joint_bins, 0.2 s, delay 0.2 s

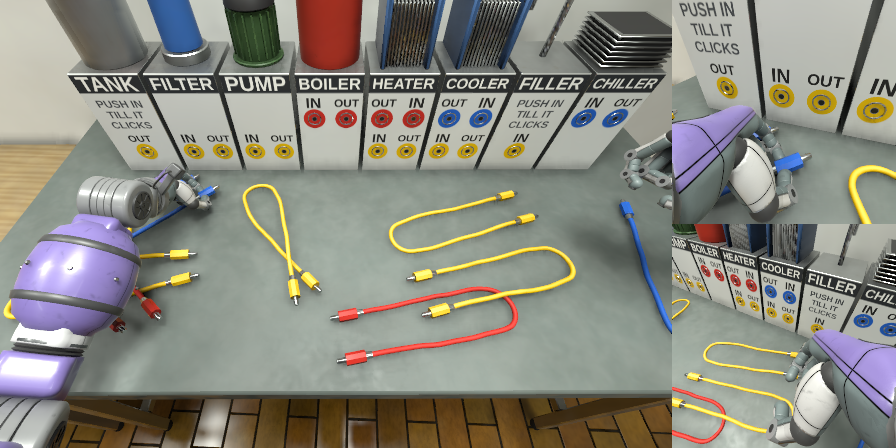R joints 38 87 -16 93 114 -67 0, 422 -401 193, -26 41 -87, 96 18 -21, 16, tips 17 25 106, 17 68 107, 6 43 74, -10 40 66. L joints 37 26 -7 90 23 -56 53, 595 270 9, 30 -44 -85, -83 -56 0, 2, tips 18 -34 106, 18 -58 108, 6 -44 64, -10 -42 56. Torso joints 470. Base. Head 0 52. Camera 143 0 501, 61 0 -79, 0 -100 0

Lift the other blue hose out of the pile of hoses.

128 128 128 128 128 128 128 42 128 128 128 128 128 128 128 128 128 128 128 128 138 134 133 146 135 101 132 0 128 128 128 128 128 128 128 128 128 128 128 128 128 128 128 128 128 128
